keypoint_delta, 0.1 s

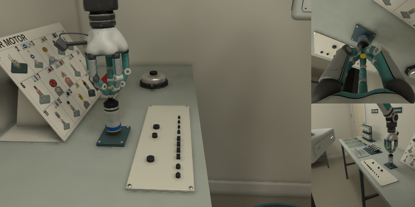R -121 221 628, 0 100 0, 55 0 83, 12, tips 0 -13 146, 13 -4 146, 8 11 146, -8 11 146, -13 -4 146. Camera 1212, -1 39 92, 100 3 0

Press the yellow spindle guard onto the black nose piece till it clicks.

R502505500501500510489500490t500511494i485505490m490487491r510488491l514504492
